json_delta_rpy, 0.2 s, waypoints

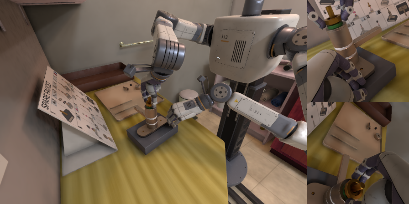R 574 1 1025, 0 0 -100, -7 -100 0, 33, tips 15 22 124, 24 71 125, 6 69 125, -10 43 56, -22 42 51. L 481 20 912, 15 -43 -89, -94 21 -26, 5, tips 15 -37 124, 21 -57 125, 4 -57 126, -13 -59 122, -28 -59 109. Base. Camera 781 407 1314, -40 -74 -54, -86 51 -6

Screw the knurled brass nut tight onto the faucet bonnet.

{"right": {"position": {"x": 1.4, "y": 0.4, "z": 0.0}, "rotation": {"roll": 0.3, "pitch": -0.4, "yaw": 28.0}, "grip": 0.45, "thumb": {"thumb_x": 0.0, "thumb_y": -4.0, "thumb_z": 0.0}, "index": {"index_x": 0.0, "index_y": 4.0, "index_z": 0.0}, "middle": {"middle_x": 0.0, "middle_y": 6.3, "middle_z": 0.0}, "ring": {"ring_x": 0.0, "ring_y": -1.0, "ring_z": 3.0}, "little": {"little_x": 0.0, "little_y": -1.0, "little_z": 3.0}}, "left": {"position": {"x": -0.2, "y": 0.2, "z": -6.1}, "rotation": {"roll": -0.1, "pitch": 0.9, "yaw": 0.1}, "thumb": {"thumb_x": 0.0, "thumb_y": 0.0, "thumb_z": 0.7}, "index": {"index_x": -0.1, "index_y": -0.4, "index_z": 0.3}, "middle": {"middle_x": 0.0, "middle_y": -0.5, "middle_z": 0.2}, "ring": {"ring_x": -0.3, "ring_y": 2.0, "ring_z": 0.0}, "little": {"little_x": 0.1, "little_y": 0.0, "little_z": 0.0}}}
